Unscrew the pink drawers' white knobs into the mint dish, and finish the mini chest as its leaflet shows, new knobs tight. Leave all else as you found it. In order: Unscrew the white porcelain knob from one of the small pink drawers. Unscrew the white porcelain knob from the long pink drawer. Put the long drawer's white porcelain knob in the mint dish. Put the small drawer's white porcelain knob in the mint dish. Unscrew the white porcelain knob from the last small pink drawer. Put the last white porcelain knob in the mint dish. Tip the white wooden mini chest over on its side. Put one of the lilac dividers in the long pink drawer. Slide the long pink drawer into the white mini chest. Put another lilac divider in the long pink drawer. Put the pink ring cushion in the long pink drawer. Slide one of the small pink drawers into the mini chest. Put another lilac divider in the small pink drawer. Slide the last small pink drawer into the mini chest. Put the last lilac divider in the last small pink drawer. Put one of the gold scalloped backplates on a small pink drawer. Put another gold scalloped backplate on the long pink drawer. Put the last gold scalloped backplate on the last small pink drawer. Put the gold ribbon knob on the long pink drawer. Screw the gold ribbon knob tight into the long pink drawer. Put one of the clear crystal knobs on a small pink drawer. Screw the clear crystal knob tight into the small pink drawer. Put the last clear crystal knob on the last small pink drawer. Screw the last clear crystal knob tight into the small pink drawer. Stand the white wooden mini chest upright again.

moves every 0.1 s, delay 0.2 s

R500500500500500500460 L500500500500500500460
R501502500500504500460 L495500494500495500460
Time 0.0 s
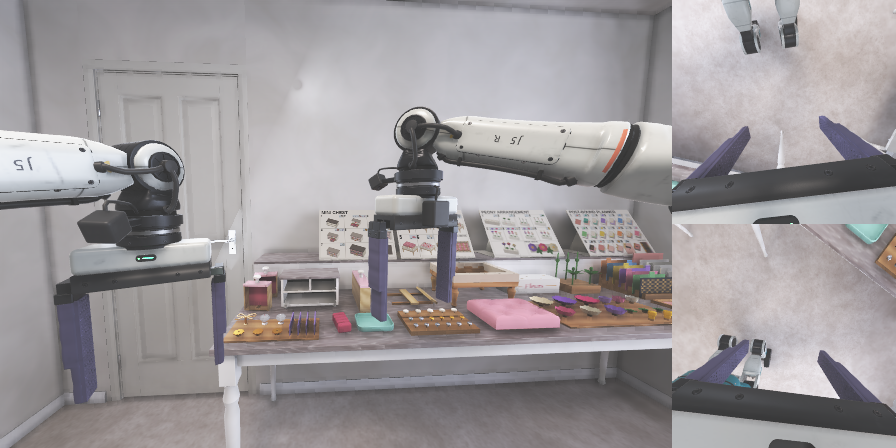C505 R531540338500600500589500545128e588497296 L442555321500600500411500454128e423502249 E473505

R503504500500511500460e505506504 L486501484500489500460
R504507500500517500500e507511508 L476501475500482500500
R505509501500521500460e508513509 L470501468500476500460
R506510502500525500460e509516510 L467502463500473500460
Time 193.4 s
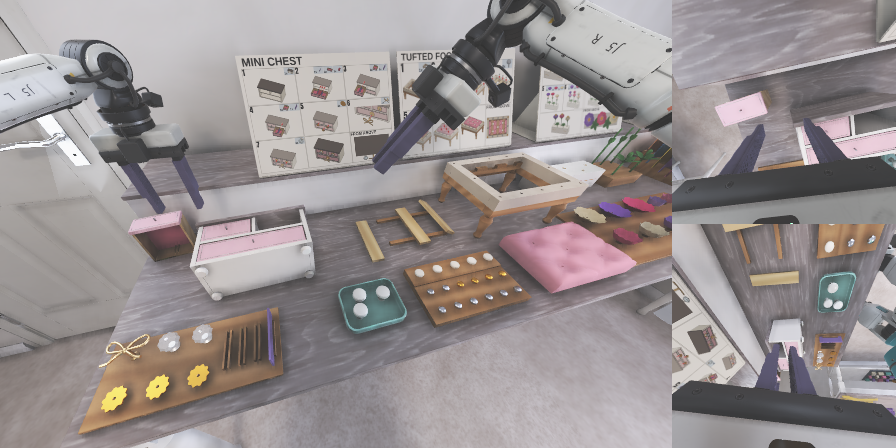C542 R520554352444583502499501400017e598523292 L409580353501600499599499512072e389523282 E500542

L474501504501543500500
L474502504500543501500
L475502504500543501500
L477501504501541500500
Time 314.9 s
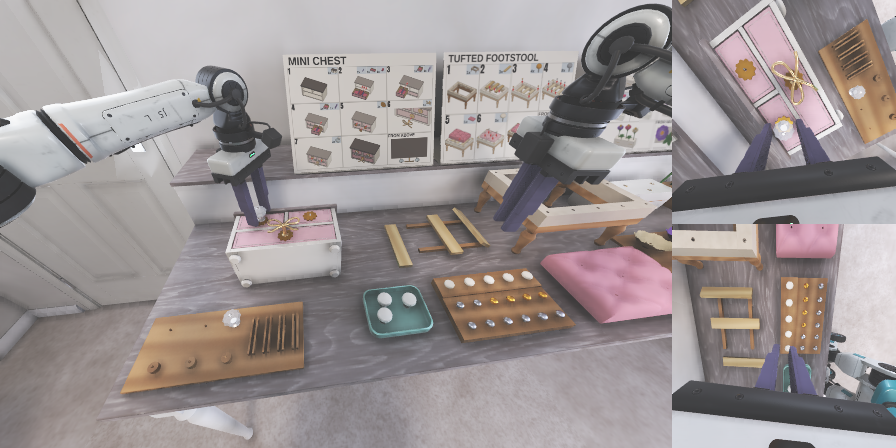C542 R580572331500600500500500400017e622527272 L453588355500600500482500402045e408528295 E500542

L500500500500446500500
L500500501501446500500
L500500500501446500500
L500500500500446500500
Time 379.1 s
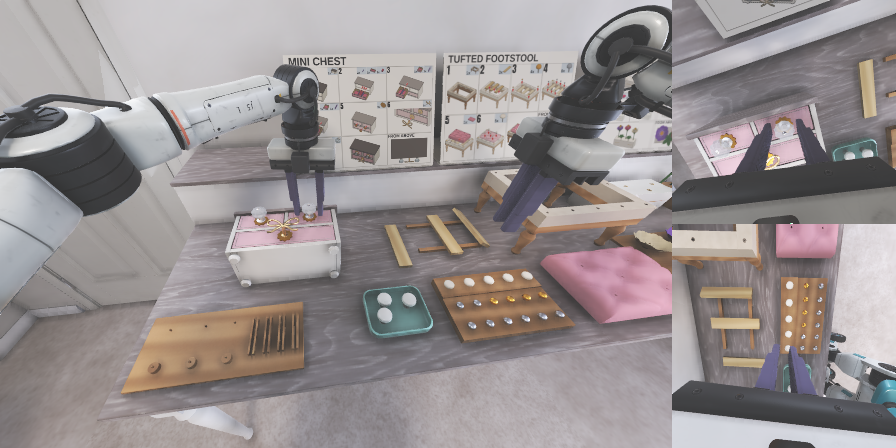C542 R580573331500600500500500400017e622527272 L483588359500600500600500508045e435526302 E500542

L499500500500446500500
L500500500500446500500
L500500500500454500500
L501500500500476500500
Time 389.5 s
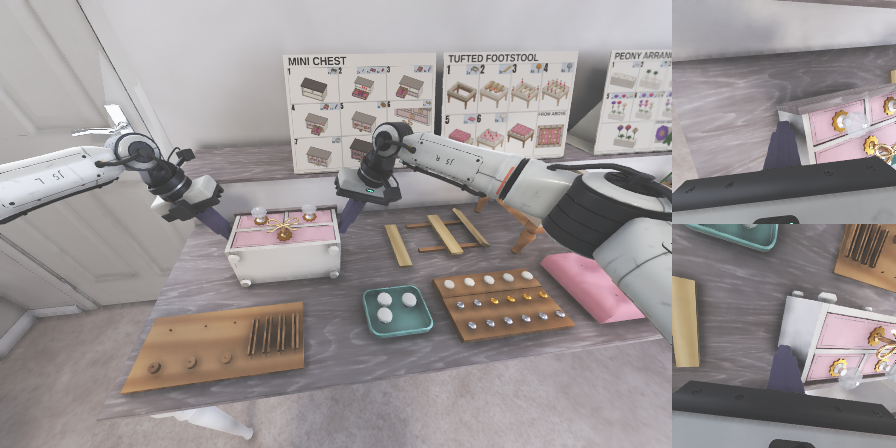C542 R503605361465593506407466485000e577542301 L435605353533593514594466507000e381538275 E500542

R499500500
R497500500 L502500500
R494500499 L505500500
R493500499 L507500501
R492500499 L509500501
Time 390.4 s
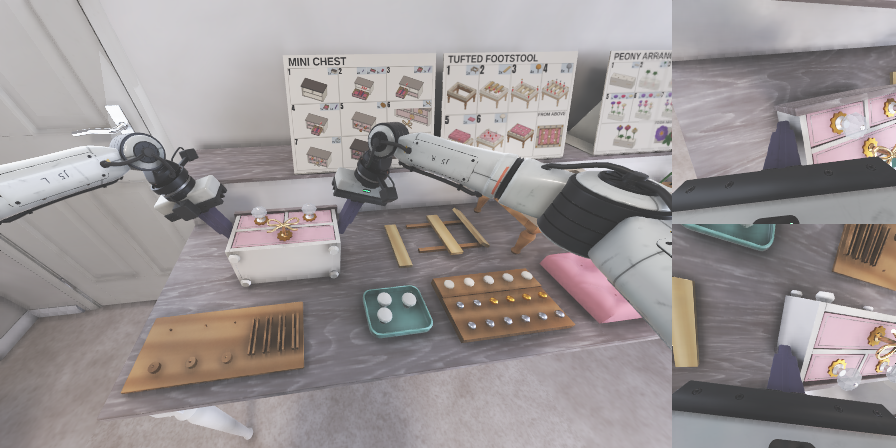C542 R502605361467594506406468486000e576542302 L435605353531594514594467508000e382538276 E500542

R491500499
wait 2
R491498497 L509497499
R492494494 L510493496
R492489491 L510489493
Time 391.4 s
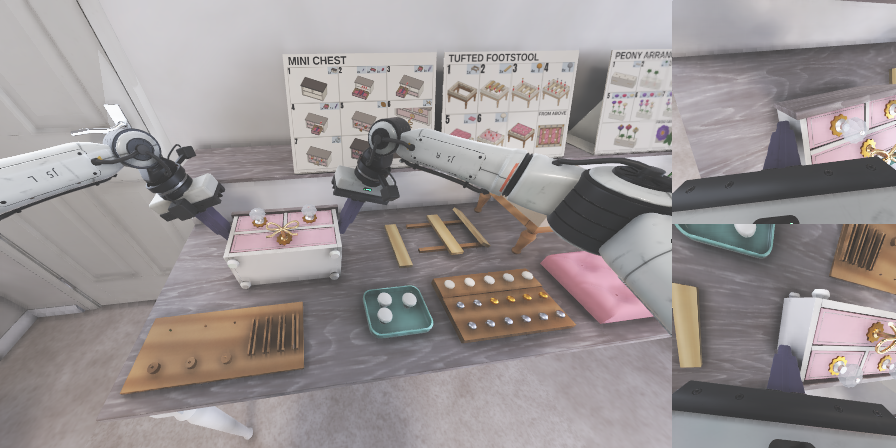C542 R502602358468594507406469486000e578540301 L436603350530594514595469508000e380536274 E500542

R491483489 L511483493
R491483489 L510483493
R491483489 L510484492
R491484489 L510484492
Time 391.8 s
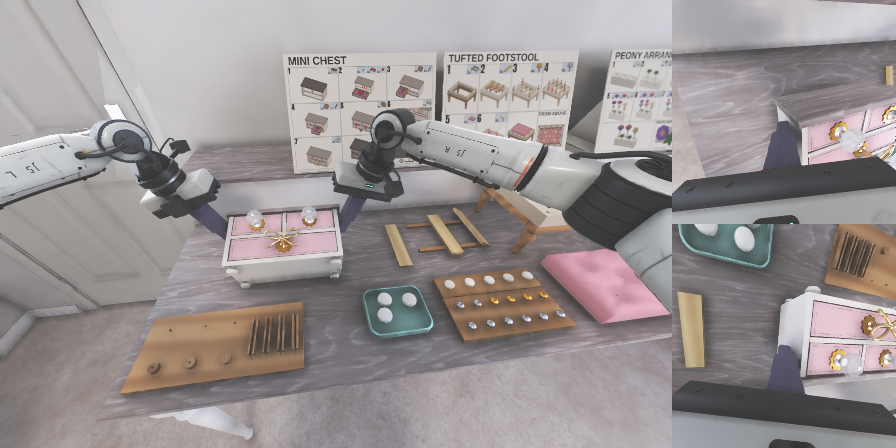C542 R503598354468595507406469486000e581538300 L436598346530594514595469508000e379535272 E500542

R491484490 L510483493
R492483489 L511483493
R492483489 L511484493
R492484489 L510484492
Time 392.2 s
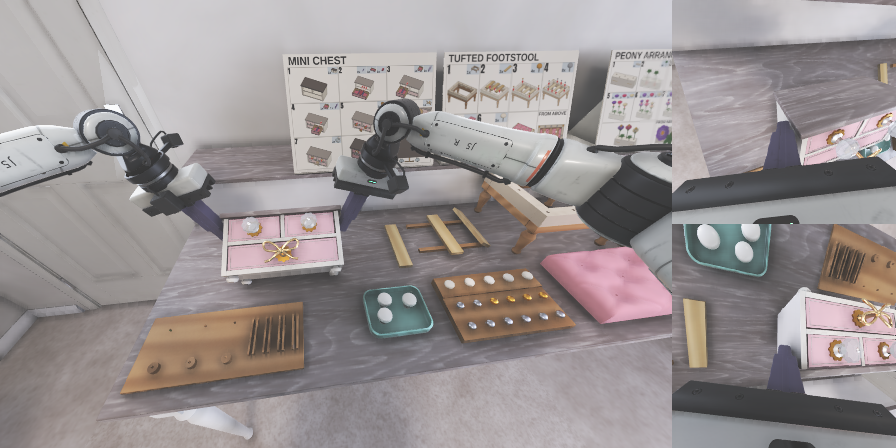C542 R503594351468595507406469486000e583536300 L437593343530594514595469508000e377533270 E500542

R491484489 L509484493
R492485491 L509486494
hold
hold
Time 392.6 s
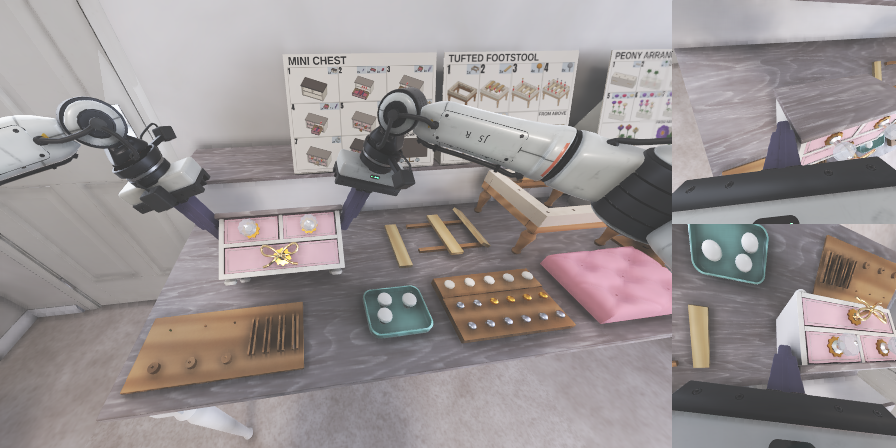C542 R503589348468595507406469486000e585533299 L437589340530594514595469508000e376532268 E500542

hold
R491494497
hold
hold
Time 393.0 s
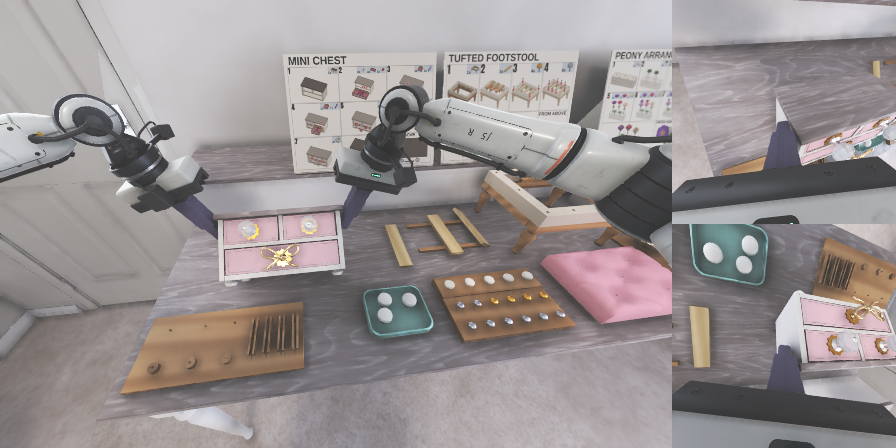C542 R504588347468595506406469486000e586533299 L437589339530594513595469508000e376532267 E500542

hold
R491494499501499504500 L509494502502501497500
R489495503505499505500 L510495507507501498500
R488496507509499505500 L511495511511501498500
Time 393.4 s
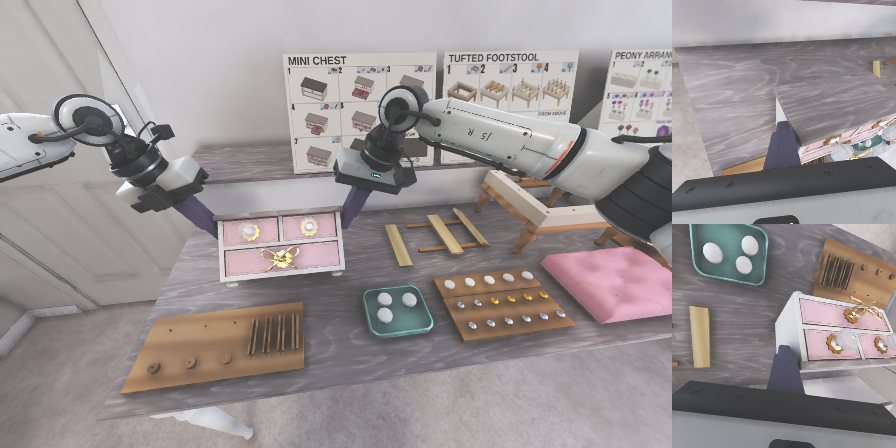C542 R503588347468594507406469486000e586533299 L437589339530594514595469508000e376532268 E500542

R488495509511499505500 L511495512512501498500
R488494509511498505500 L512494512512501498500
R488494508511498505500 L512494512512501498500
R487494508511498505500 L512494512512501498500
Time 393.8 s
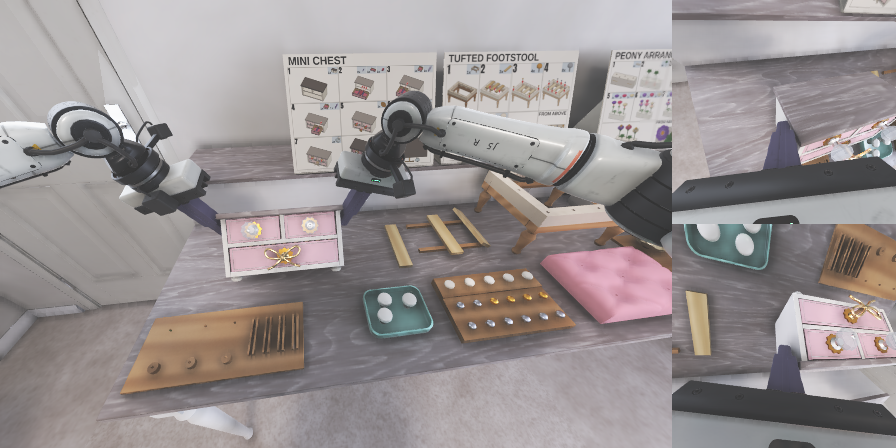C542 R503589352466592520406470482000e588533298 L437589344528592528595470505000e374533265 E500542

R487493508511498506500 L512494512512502498500
R487494508512498506500 L513495512512502498500
R487495508512498505500 L513496512513502498500
R486497508511497505500 L513498511512502498500
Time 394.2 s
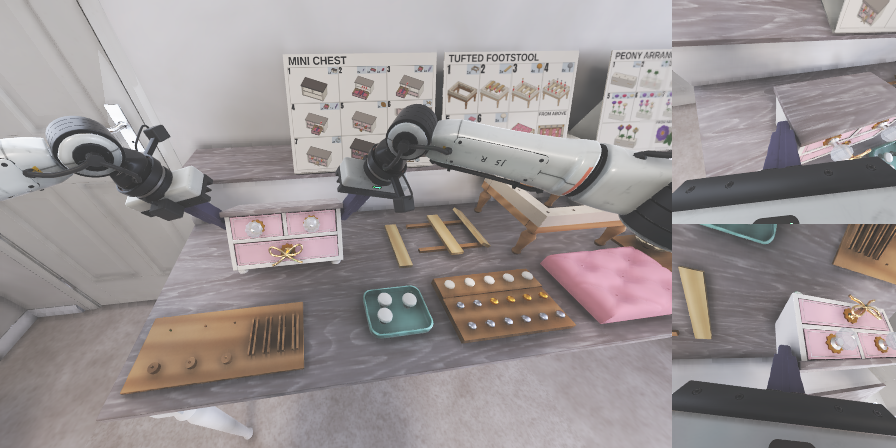C542 R503590358464586535407471477000e592535296 L437589349525587543596472500000e372534263 E500542

R486499507511497505500 L513499511512502498500
R486500505510497505500 L513501510511503498500
R486503501 L514503505507503497500
R486506497 L514507501
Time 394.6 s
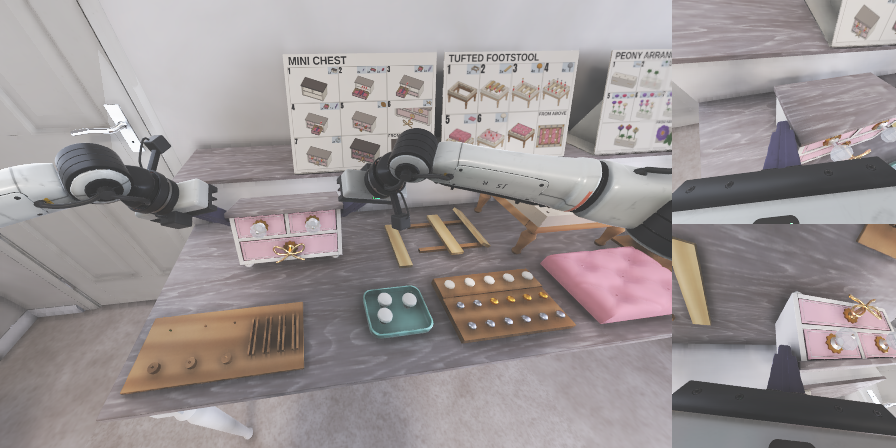C542 R503592363463578549408474472000e595537295 L437591354523579557597474497000e371536260 E500542

R486509492500497503500 L514510497
R487512489 L514512494
R488514488 L514514493
R488514488 L514515493
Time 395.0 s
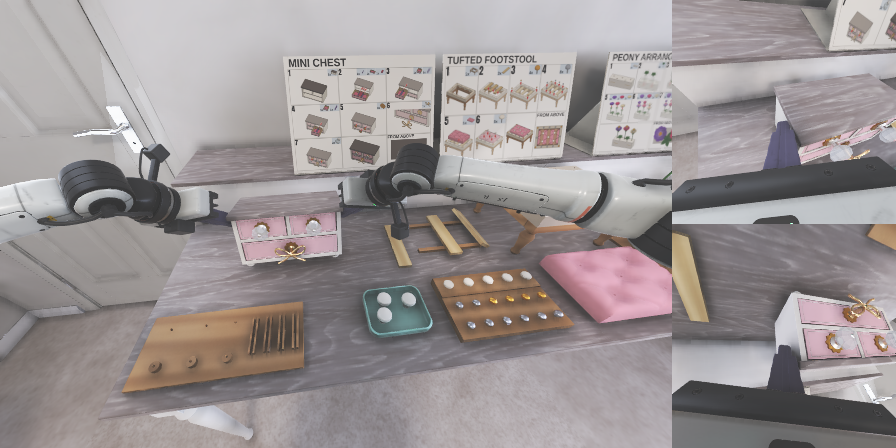C542 R503593364461575554408473470000e596540295 L437592355524575562596474495000e370538260 E500542

R488515490 L513515495
R488514492 L512515496
R487512495
R487510498497498501500
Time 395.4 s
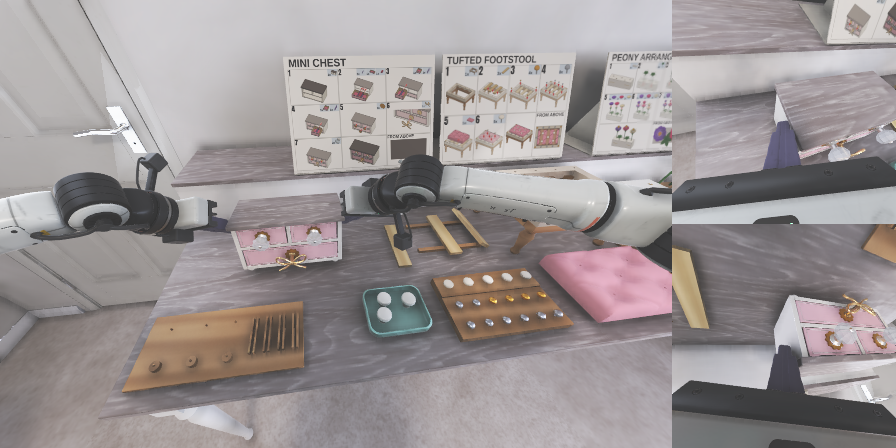C542 R504595360460574554409473470000e599541294 L438594352524575562596473495000e369539257 E500542

hold
hold
hold
hold
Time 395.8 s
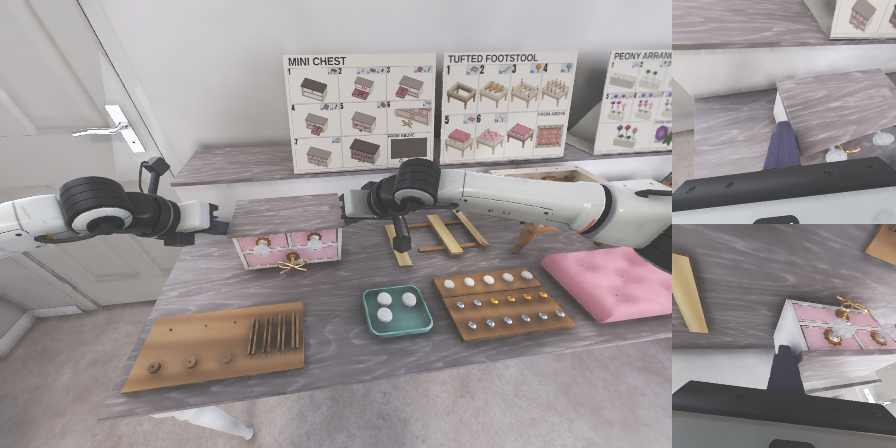C542 R504597360461576553408473471000e599542294 L438596351524576561596474495000e369539257 E500542

hold
hold
hold
hold
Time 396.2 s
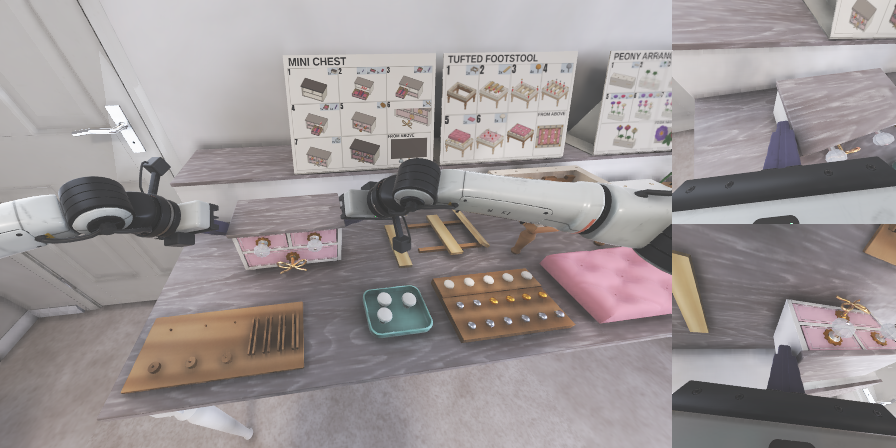C542 R504597360461576552408473471000e598542294 L438596351524576561596474495000e369539257 E500542

hold
hold
hold
hold
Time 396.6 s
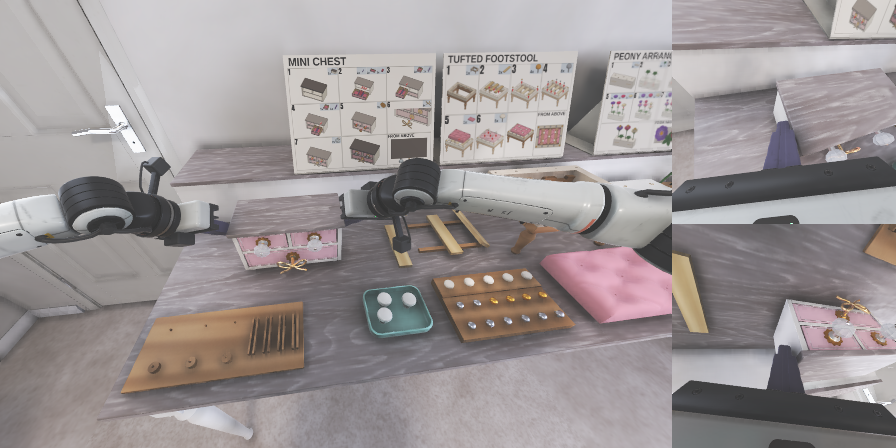C542 R504597360461576552408473471000e598542294 L438596351524576561596474495000e369539257 E500542

hold
R487503499 L512504503
R487503501 L512504505
R487503501 L512504505
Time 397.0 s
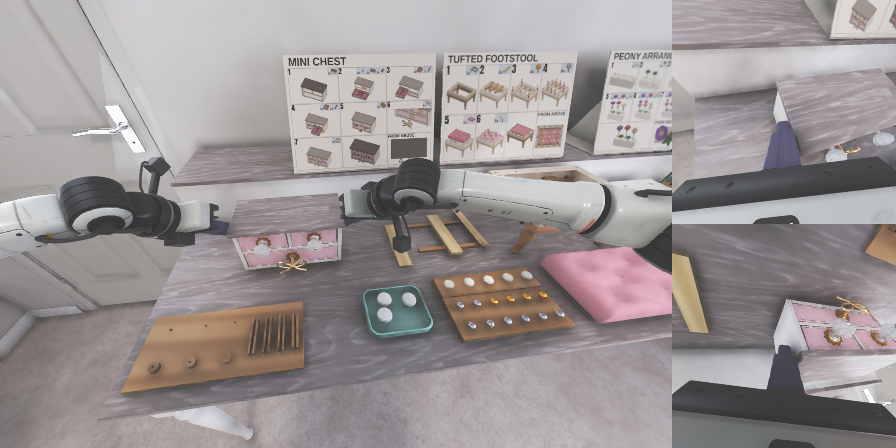C542 R504597360461576552408473471000e598542294 L438596351524576561596474495000e369539257 E500542

hold
hold
hold
hold
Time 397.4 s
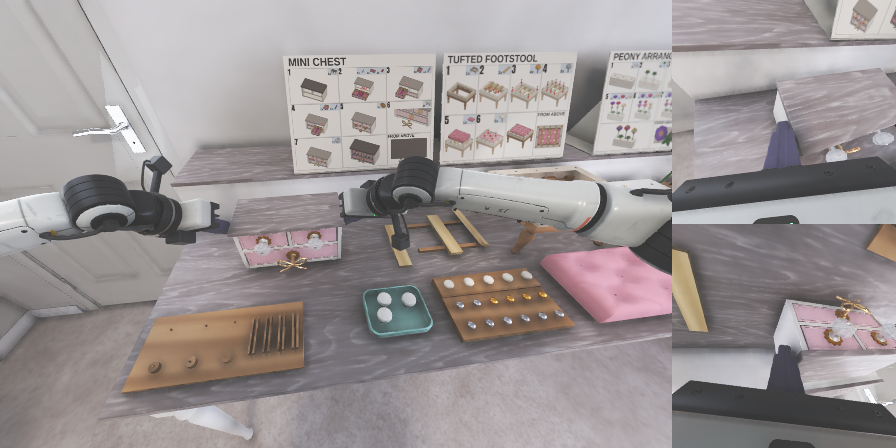C542 R503597361461576552408473471000e598542294 L437596352524576561596474495000e369539258 E500542

hold
hold
hold
hold
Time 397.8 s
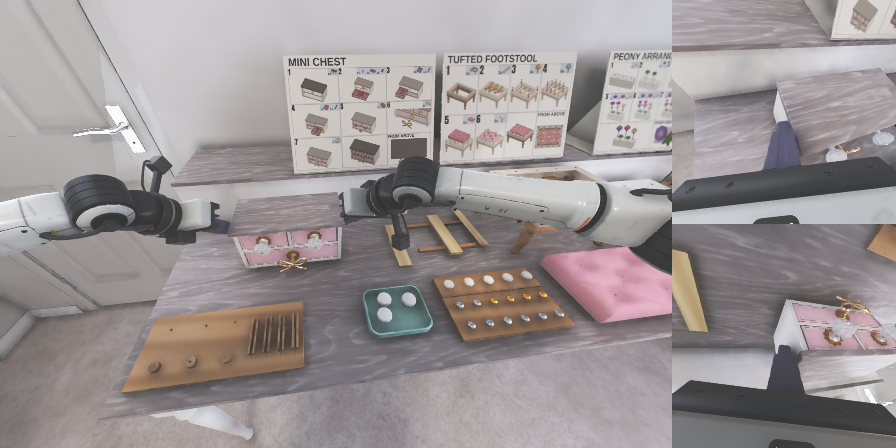C542 R503597361461576552408473471000e598542294 L437596352524576561596474495000e369539258 E500542

hold
hold
hold
R494503498 L506504500
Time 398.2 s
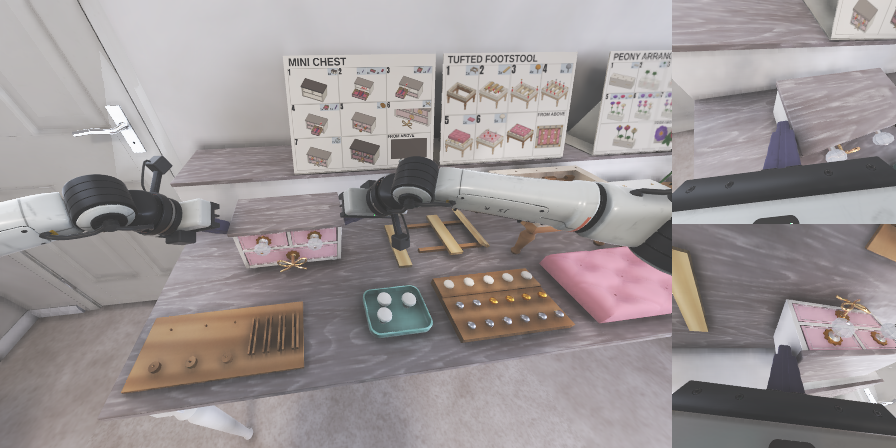C542 R503597361461576552408473471000e598542294 L437596352524576561596474495000e369539258 E500542

R501502498 L499503499
R506494497 L494496497
R510484496 L491486494
R511472495 L491472493
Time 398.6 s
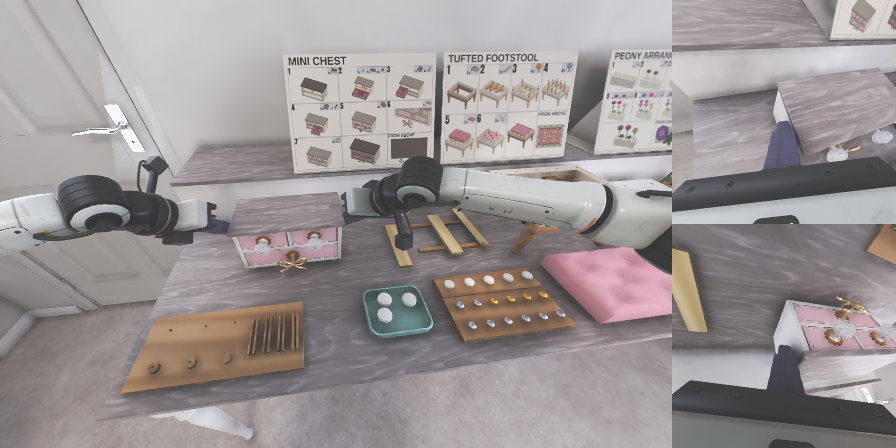C542 R504597360459576551409471469000e599542293 L437597351526576560596472494000e369539256 E500542

R510466494 L492465492
R509461496e508479494 L492461493
R510458498500500500540 L492458496500500500540
R509457499500500500540 L492457497500500500540
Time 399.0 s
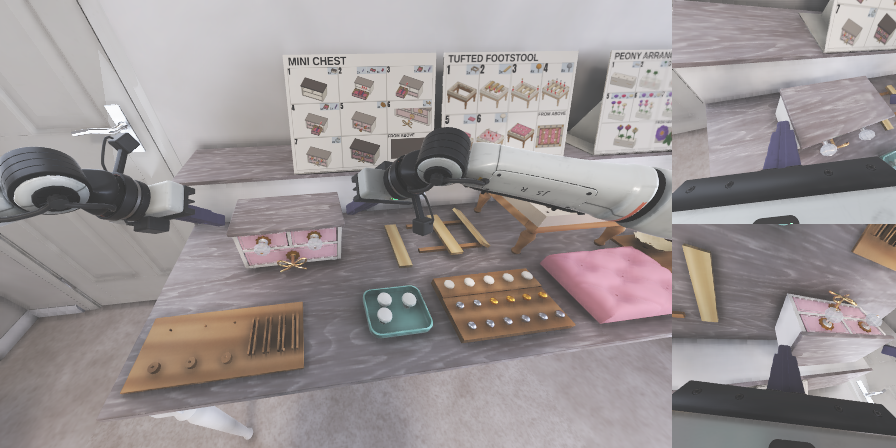C542 R509584358458575551409471469000e604538290 L433584348527575560596472493000e367537251 E500542

R509459500499500500540 L492459498499500500540
R507464500500500500540 L493465499500500500540
R505473500500500499538 L495473499500500501536
R503486501 L497485500
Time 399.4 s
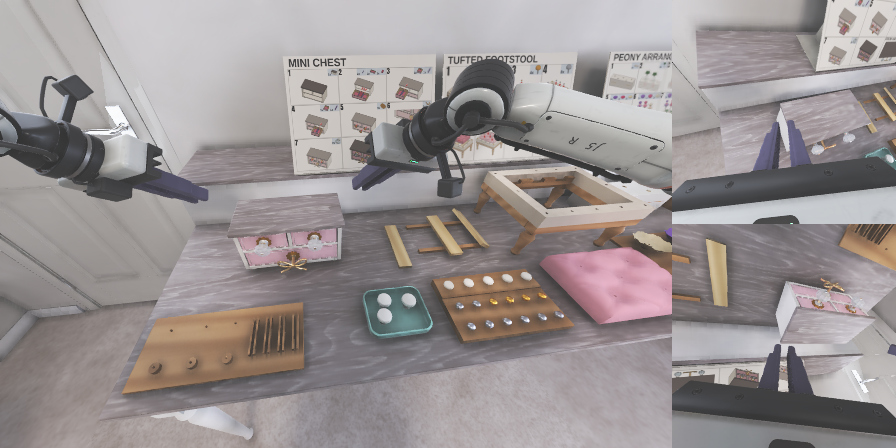C542 R513565358458575551410471469023e606530288 L429566347527575560596472493025e366534249 E500542

R501496501500500500500
hold
hold
hold
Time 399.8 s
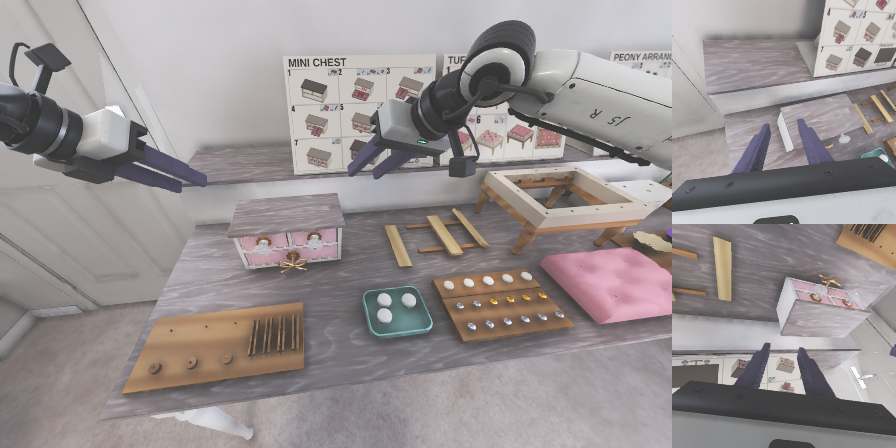C542 R514560358459576551409471469050e606526288 L428560347526576560596472493050e367532250 E500542

hold
hold
hold
hold
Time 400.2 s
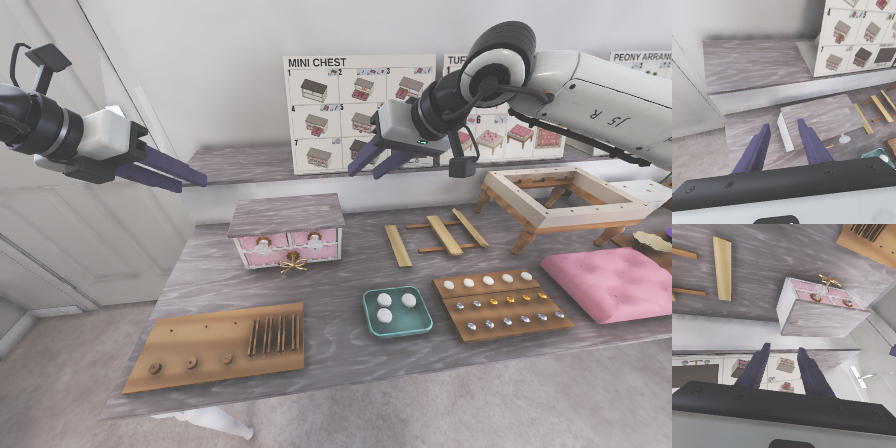C542 R514560358459576551409471469050e606527288 L428560347526576560596472493050e367532250 E500542

hold
hold
hold
hold
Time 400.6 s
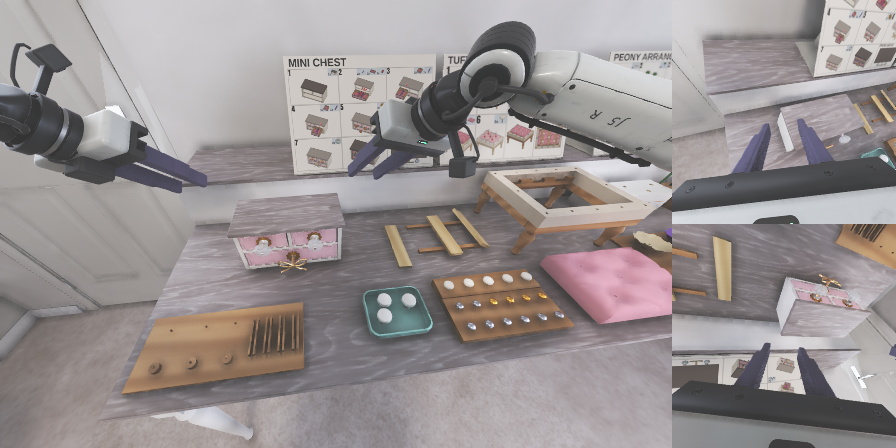C542 R514560358459576551409471469050e606527288 L428560347526576560596472493050e367532250 E500542

hold
hold
hold
hold
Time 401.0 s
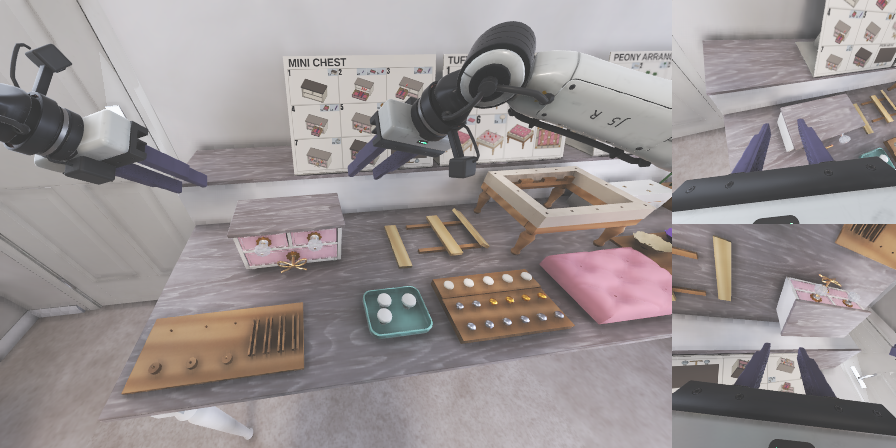C542 R514560358459576551409471469050e606527288 L428560347526576560596472493050e367532250 E500542

hold
hold
hold
hold
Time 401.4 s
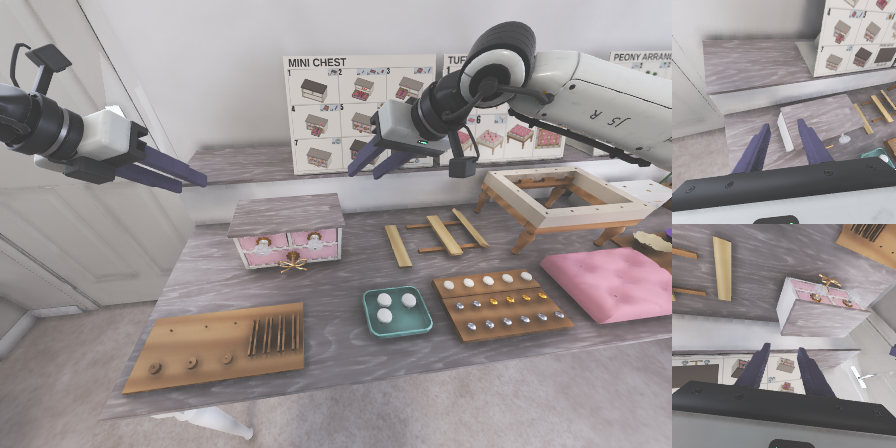C542 R514560358459576551409471469050e606527288 L428560347526576560596472493050e367532250 E500542

hold
hold
hold
hold
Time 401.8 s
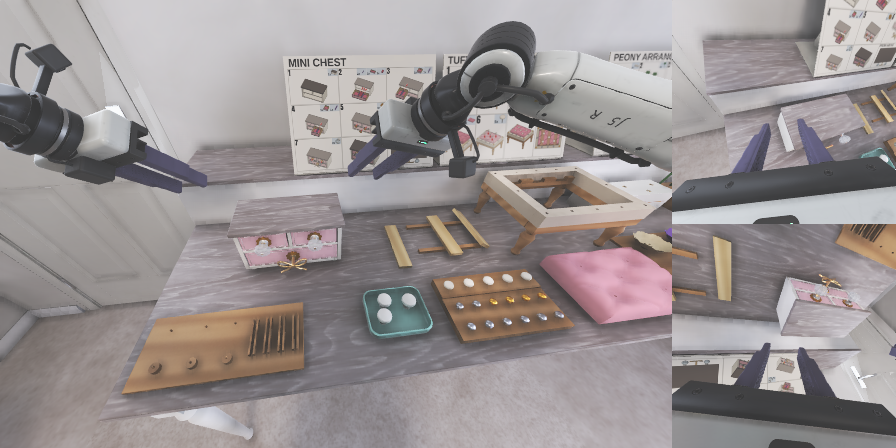C542 R514560358459576551409471469050e606527288 L428560347526576560596472493050e367532250 E500542

hold
hold
hold
hold
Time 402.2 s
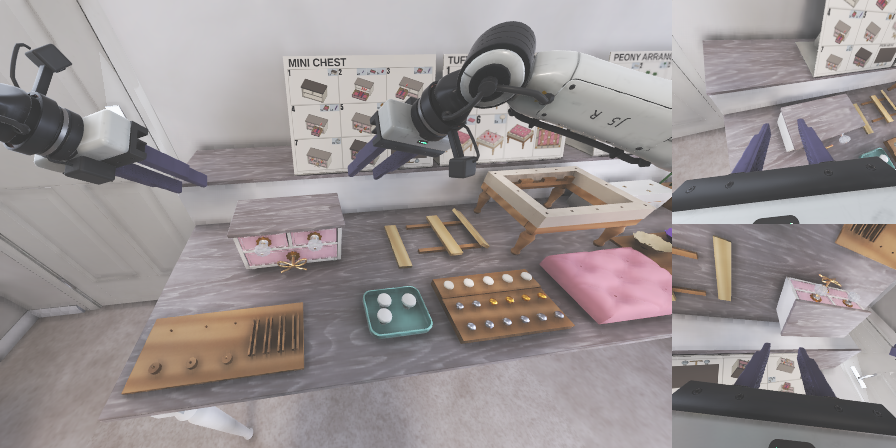C542 R514560358459576551409471469050e606527288 L428560347526576560596472493050e367532250 E500542

hold
hold
hold
hold
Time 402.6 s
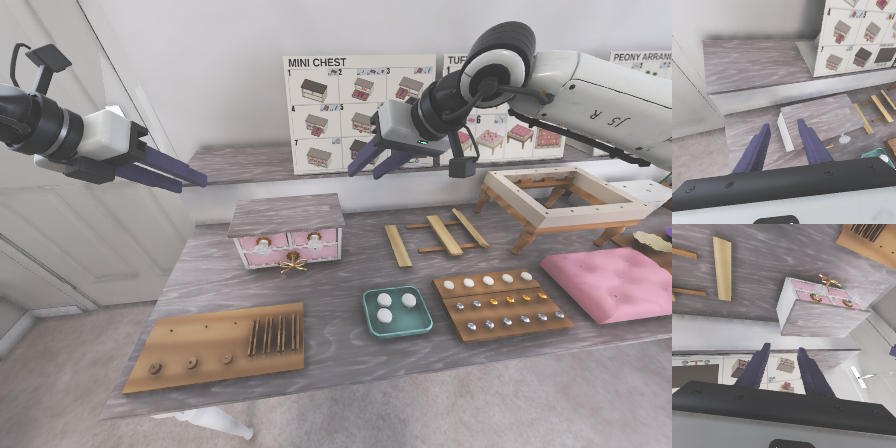C542 R514560358459576551409471469050e606527288 L428560347526576560596472493050e367532250 E500542

hold
hold
hold
hold
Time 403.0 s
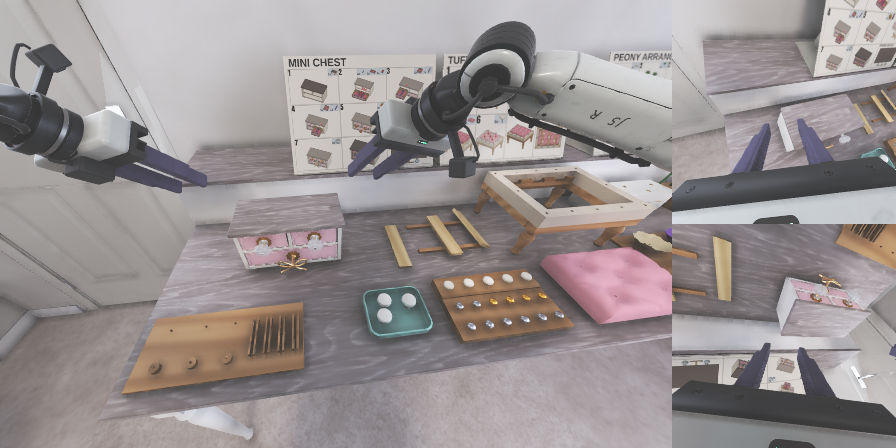C542 R514560358459576551409471469050e606527288 L428560347526576560596472493050e367532250 E500542

hold
hold
hold
hold
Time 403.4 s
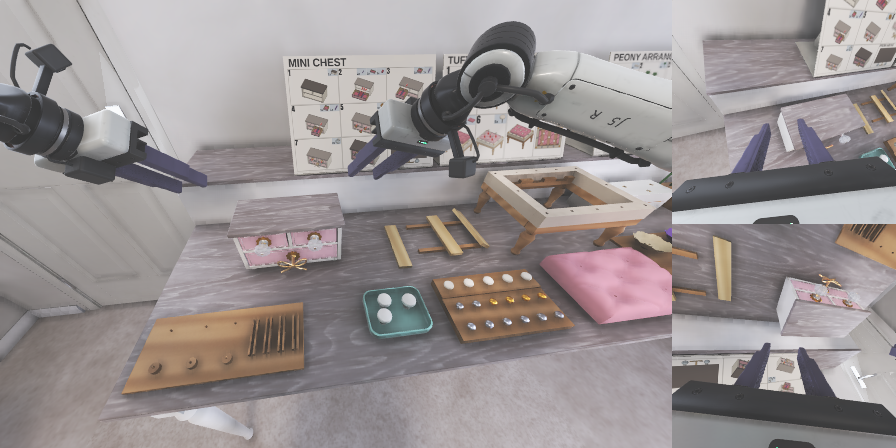C542 R514560358459576551409471469050e606527288 L428560347526576560596472493050e367532250 E500542

hold
hold
hold
hold
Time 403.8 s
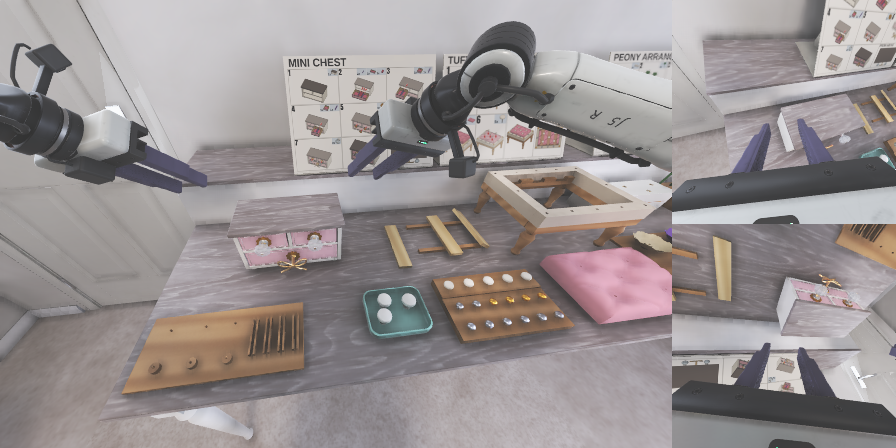C542 R514560358459576551409471469050e606527288 L428560347526576560596472493050e367532250 E500542

hold
hold
hold
hold
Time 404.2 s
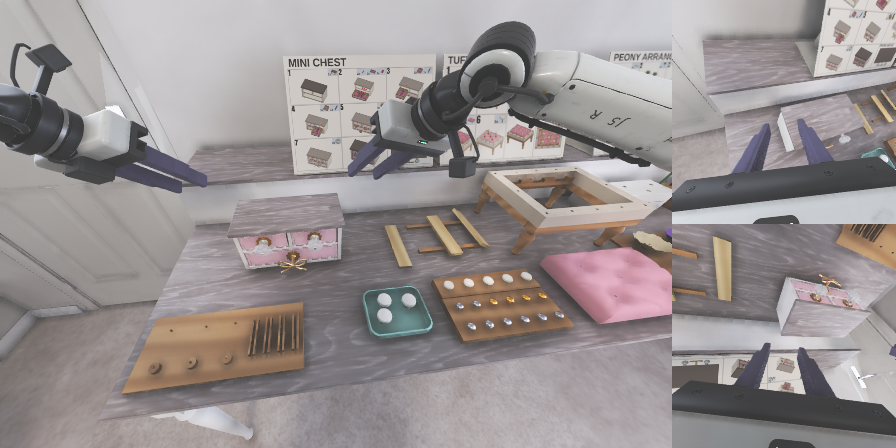C542 R514560358459576551409471469050e606527288 L428560347526576560596472493050e367532250 E500542

hold
hold
hold
hold
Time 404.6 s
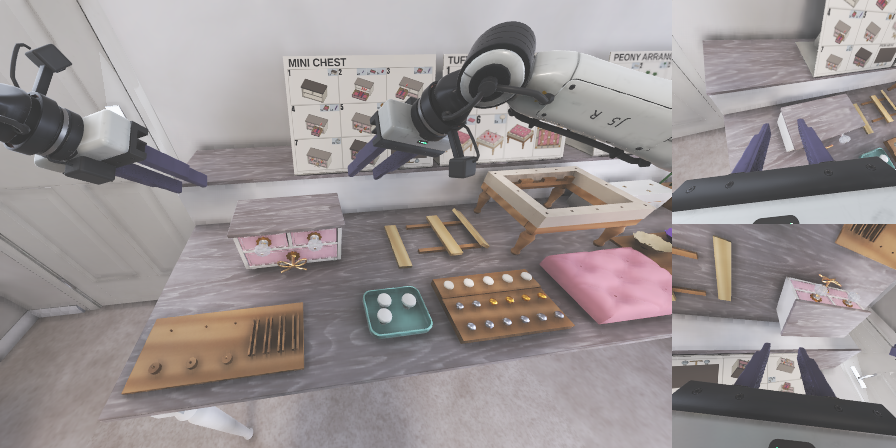C542 R514560358459576551409471469050e606527288 L428560347526576560596472493050e367532250 E500542

hold
hold
hold
hold
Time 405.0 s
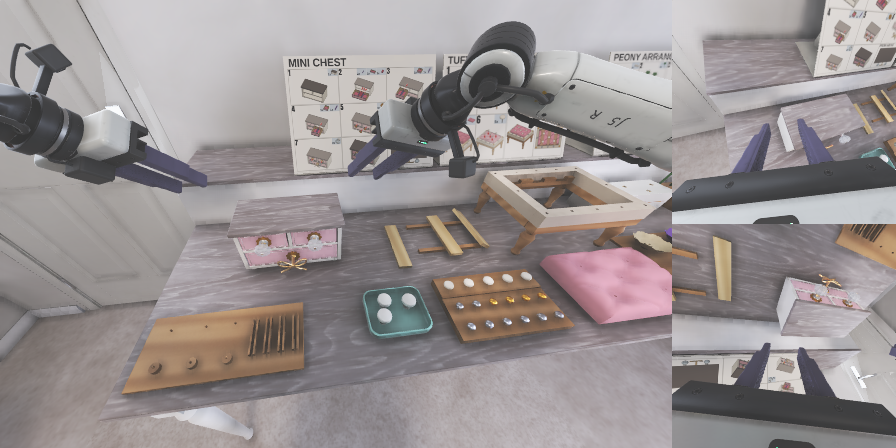C542 R514560358459576551409471469050e606527288 L428560347526576560596472493050e367532250 E500542

hold
hold
hold
hold
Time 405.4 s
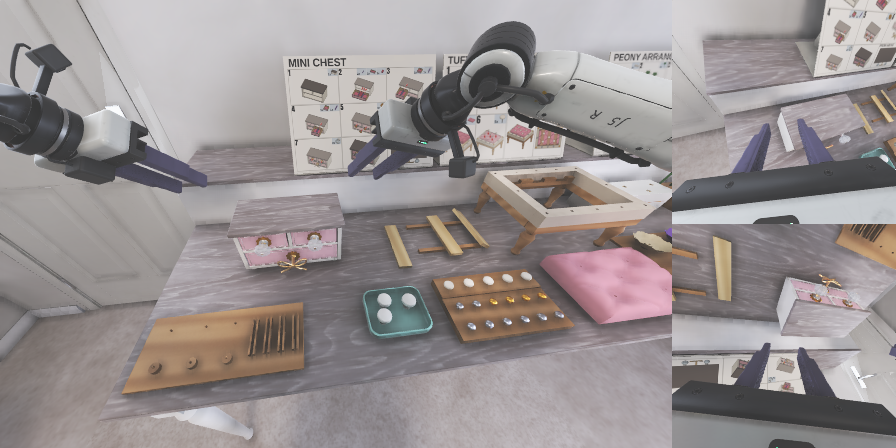C542 R514560358459576551409471469050e606527288 L428560347526576560596472493050e367532250 E500542

hold
hold
hold
